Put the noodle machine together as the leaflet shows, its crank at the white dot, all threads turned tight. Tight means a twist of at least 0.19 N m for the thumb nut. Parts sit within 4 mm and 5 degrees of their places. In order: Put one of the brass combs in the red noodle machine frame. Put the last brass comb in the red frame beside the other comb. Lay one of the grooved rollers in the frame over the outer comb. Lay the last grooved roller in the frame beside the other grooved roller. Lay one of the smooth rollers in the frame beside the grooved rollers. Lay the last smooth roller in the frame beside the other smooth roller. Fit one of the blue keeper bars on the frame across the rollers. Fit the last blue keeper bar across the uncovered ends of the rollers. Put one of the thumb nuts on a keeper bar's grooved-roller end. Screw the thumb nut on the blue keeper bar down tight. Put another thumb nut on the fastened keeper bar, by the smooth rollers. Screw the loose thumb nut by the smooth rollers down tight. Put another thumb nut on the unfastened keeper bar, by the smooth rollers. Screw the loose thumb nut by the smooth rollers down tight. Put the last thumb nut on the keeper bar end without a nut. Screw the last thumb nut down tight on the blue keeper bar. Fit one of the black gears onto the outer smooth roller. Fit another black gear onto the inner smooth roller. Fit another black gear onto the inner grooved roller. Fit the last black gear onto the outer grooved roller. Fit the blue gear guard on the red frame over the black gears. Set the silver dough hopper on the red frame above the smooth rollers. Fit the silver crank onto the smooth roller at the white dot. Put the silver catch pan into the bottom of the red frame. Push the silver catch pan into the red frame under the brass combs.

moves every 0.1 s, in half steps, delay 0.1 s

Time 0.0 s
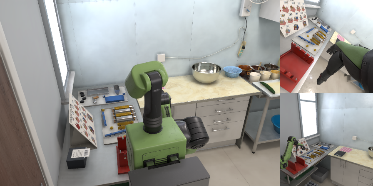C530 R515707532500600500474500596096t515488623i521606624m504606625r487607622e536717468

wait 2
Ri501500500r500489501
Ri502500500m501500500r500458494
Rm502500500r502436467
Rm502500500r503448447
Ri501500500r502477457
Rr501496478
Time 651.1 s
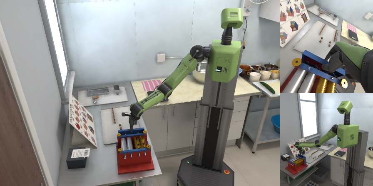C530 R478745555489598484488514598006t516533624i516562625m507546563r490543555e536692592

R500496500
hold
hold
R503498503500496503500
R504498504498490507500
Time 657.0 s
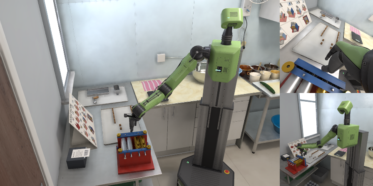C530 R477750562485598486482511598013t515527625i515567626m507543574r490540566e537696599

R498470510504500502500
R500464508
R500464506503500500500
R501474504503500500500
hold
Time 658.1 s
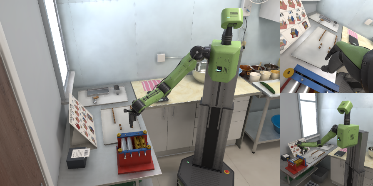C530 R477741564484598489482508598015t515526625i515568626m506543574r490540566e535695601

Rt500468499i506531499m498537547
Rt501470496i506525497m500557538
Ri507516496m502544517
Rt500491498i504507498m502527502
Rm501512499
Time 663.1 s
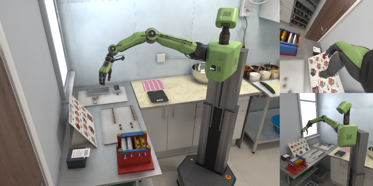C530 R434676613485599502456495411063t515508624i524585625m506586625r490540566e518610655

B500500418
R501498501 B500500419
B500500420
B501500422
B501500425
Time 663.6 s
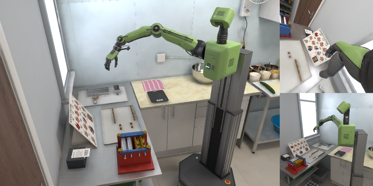C530 R441676676486599507431495428063t515508624i524585625m506586625r490540566e533610691

B501500430
B500500436
R500498497 B500500443
B500500451
B501500459
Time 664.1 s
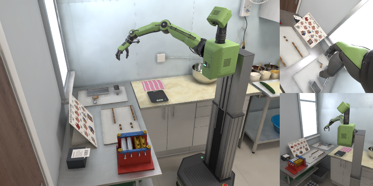C530 R459676723488599510415495447063t515508624i524585625m506586625r490540566e552610714

R499500496 B501500468
R497500494 B501500477
B500500487
R499500496 B502500495
B509500496
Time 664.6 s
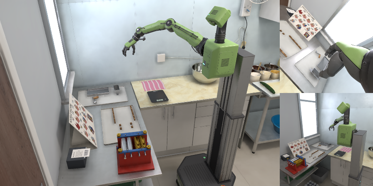C530 R469676739489599511411495455063t515508624i524585625m506586625r490540566e558610720

B521500491
R492502497 B534500484
B545499478
R490506501 B553499474
R497504503 B559499472
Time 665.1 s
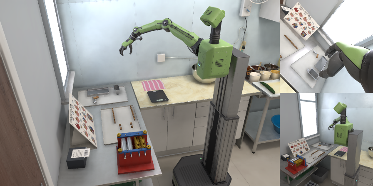C530 R458675742490599512409495459063t515508624i524585625m506586625r490540566e544610720

B564498470
B565498469
B564498471
B559498474
B553498476
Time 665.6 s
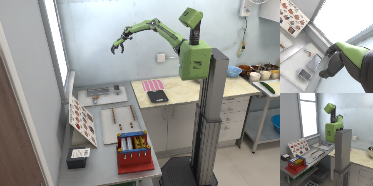C530 R437676754491599512405496469063t515508624i524585625m506586625r490540566e522610723

B545499481
B534499486
R504496496 B522499490
B510499496
hold
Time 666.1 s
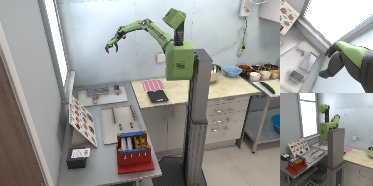C530 R426676762492599513403496474063t515508624i524585625m506586625r490540566e511610726

hold
hold
hold
hold
hold
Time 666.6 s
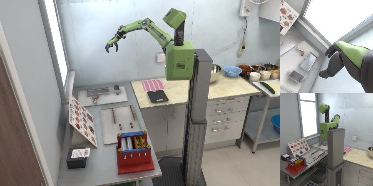C530 R426676762492599513404495474063t515508624i524585625m506586625r490540566e511610726

hold
hold
R501500499 B500500500
R499506499e500506500
R499514499e500514500
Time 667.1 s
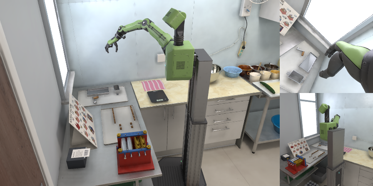C530 R427676762492599513404495474063t515508624i524585625m506586625r490540566e511610726

R500522500e500524500
R500528500e500532500
R500536500e500538500
R500542500e500542500
R500548500e500544500
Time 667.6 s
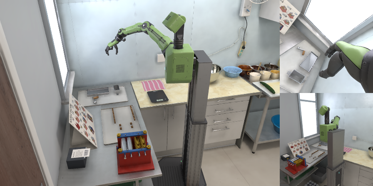C530 R426684762492599513404495474063t515508624i524585625m506586625r490540566e511619726

R500556500e501546501
R500552500e500546500
R500546500e500544500
R499542499e500544500
R499544499e500544500
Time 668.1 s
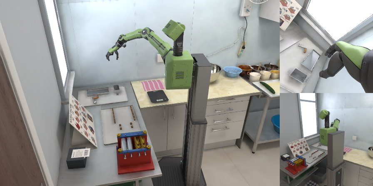C530 R427697762492599513403496474063t515508624i524585625m506586625r490540566e511632726

R499546499e500544500
R500546500e500544500
R500544500e500544500
R500544500e500544500
R500544500e500544500
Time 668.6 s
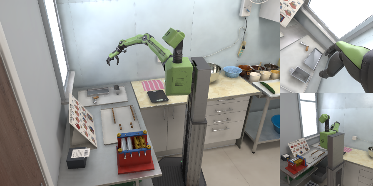C530 R427710762492599513403495474063t515508624i524585625m506586625r490540566e511644726

R500546500e500544500
R499546501e500544500
R499546501e500544500
R499542499e500544500
R499546499e500544500
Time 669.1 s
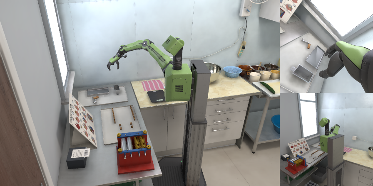C530 R426722762492599513403496474063t515508624i524585625m506586625r490540566e511657726

R500546500e500544500
R500546500e500544500
R500544500e500544500
R500544500e500544500
R500546500e500544500
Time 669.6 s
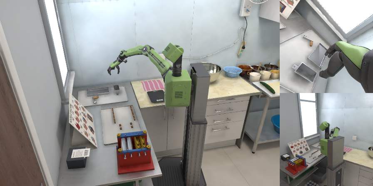C530 R426735762492599513403496474063t515508624i524585625m506586625r490540566e511669726

R500546500e500544500
R500546500e500544500
R499544499e500544500
R499544499e500544500
R500542500e500544500
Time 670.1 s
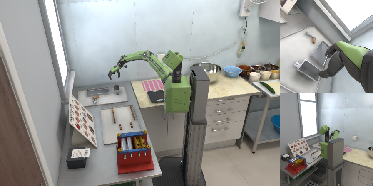C530 R426747762492599513403495474063t515508624i524585625m506586625r490540566e511682726

R500540500e500542500
R500534500e499540499
R500526500e499532499
R500518500e500522500
R499510499e500512500
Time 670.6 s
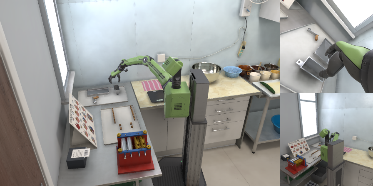C530 R426756762492599513404495474063t515508624i524585625m506586625r490540566e511691726

hold
hold
hold
hold
R507516502
R510528505500502497500
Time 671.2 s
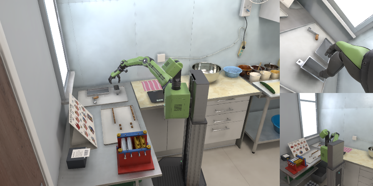C530 R426757762492599513404495474063t515508624i524585625m506586625r490540566e511692726

R510532505
R506528503501502499500
R504516502
hold
R500500500
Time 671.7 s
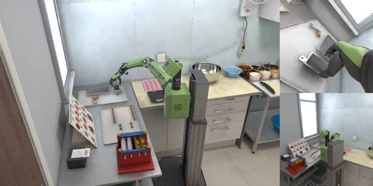C530 R428764763493599514403497475063t515508624i524585625m506586625r490540566e511694727

hold
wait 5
R500514497503500500500
R500528497506502500500
R501534499
R501532499504502499500
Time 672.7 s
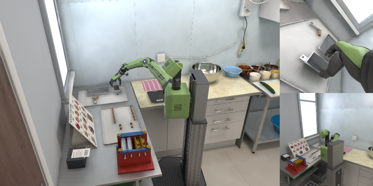C530 R428768762493598516403497476063t515508624i524585625m506586625r490540566e511695727

R501528499506502497500
R499524499504502499500
R499516499503502500500
hold
hold
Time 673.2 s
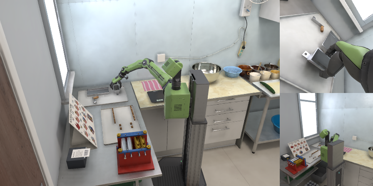C530 R428774762495598520402499478063t515508624i524585625m506586625r490540566e510696727

Rt500505500i500496500m500496500
Rt500506500i500495500m500495500
Ri500495500m500495500
Rt500505500i500495500m500495500
Rt500504500i500495500m500495500
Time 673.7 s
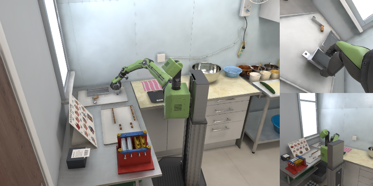C530 R428774762495598520402499478052t515513624i524580625m506581625r490540566e510696727

Rt500499500i500495500m500495500
Rt500502500i500499500m500499500
Rt500508499i500498499m500498499r500500499
Rt501515499i499496500m500496499r500500497
Rm500495499
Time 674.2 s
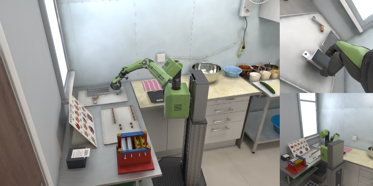C530 R428774762495598520402499478049t515515624i524578625m506579625r490540564e510696727

Rt501513499i499493500m500493499r500500497
Ri500492498m500492498r500500497
hold
Rt500513498i500492499r500500497
hold
R500496500i499493500r500501497
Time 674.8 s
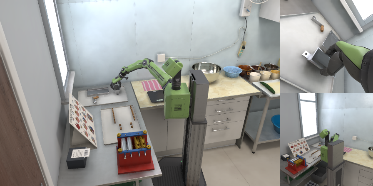C530 R428774762495598520402499478048t515515624i524577625m506579625r490540559e510696727

R500482500497498500500
R500466500494496503500
R500458500493496504500r500501499
R501454499493496501500
R502448496492494500500
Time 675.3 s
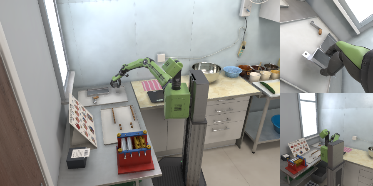C530 R429766762493599515403497475048t515515624i524577626m506579625r490542557e512694727

R502442490493488498500r499501499
R510434469494470497500
R518430443499450496500
R522434427502436496500
R525442422504430496500
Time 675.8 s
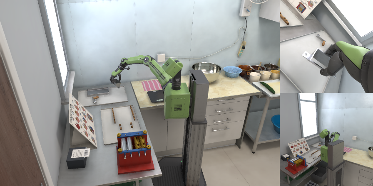C530 R431749752492599509417498444048t515515624i524577626m506579625r489543556e513688725

R528450422504430499500
R531454422503428500500
R535456423504428502500
R537456425503428503500
R538456426501428504500
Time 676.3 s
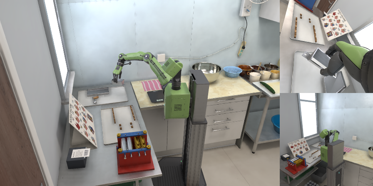C530 R439737732485599506469501405048t515515624i524577626m506579625r489543556e513679721

R539456428501428504500
R539460433498432504500
R537464440497440503500
R530470453497454503500
R521478467497466503500
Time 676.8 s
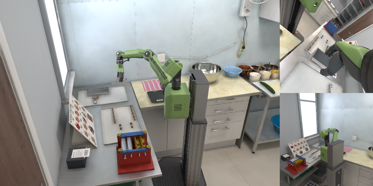C530 R448726715480598495525501403048t515515624i524577626m506579625r489543556e513671715

R512488483499482501500
hold
hold
Rt502513498m500493499
hold
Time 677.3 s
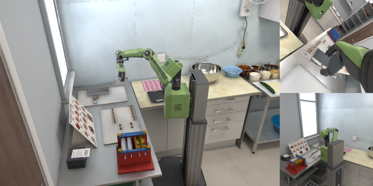C530 R449725713480598493533500406048t515515624i524577626m506579625r489543556e513670714

hold
hold
R501500499
hold
hold
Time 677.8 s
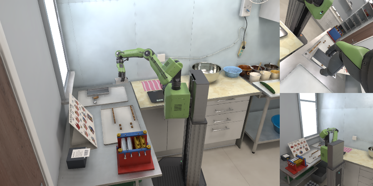C530 R449725713480598493533500406048t516515624i524577626m507579625r489543556e513670714

hold
Rt499513499 B500500502
B499500507
B498500514
B497500522
R500498497 B497500530
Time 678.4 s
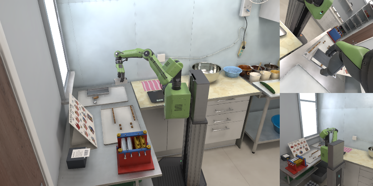C530 R446725708481598492537500407048t515515625i524577626m507579625r489543556e510670712

B496500537
B495500543
R500498497500498500500 B494500550
B493500556
B492500562
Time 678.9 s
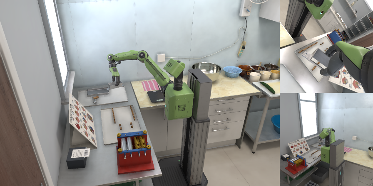C530 R435725685482598489553500415048t515515625i524577626m507579625r489543556e497670700

B492500567
B491499571
Rt501514498m499493499 B491499575
R501498499 B491499577
B490499580
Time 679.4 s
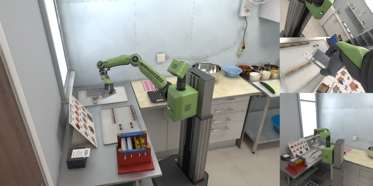C530 R426725647486598485573500432048t515515624i524577626m506579626r489543556e482670677

B490499582
R501498499 B490499584
B490499584
B489499584
R503498500500500500500 B490499583
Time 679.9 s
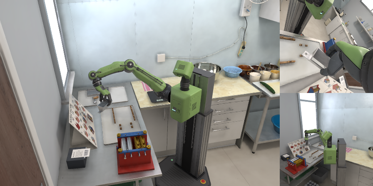C530 R429725601491598481591500458048t515515624i524577626m506579626r489543556e472670647

B490499581
R500498500 B490499579
B491499576
B492499573
B492499569
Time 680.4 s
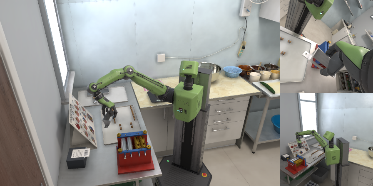C530 R444725561497598480599500487048t515515624i524577626m506579626r489543556e473670617

B492499564
B493499558
B494500552
B494500546
R499498501 B495500540
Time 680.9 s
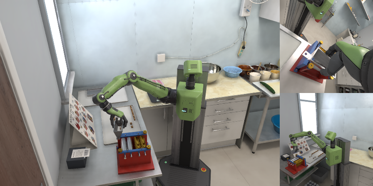C530 R462725535501598479600500508048t515515624i524577626m506579626r489543556e478670597

B496500533
B497500526
B498500519
B499500511
R499498501
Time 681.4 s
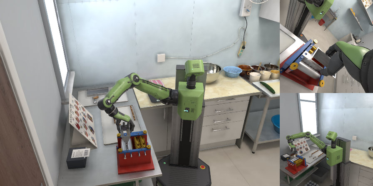C530 R471725526503598480599500517048t515515624i524577626m506579626r489543556e481670589

hold
hold
hold
R501520501501500499500
R501540501503498497500
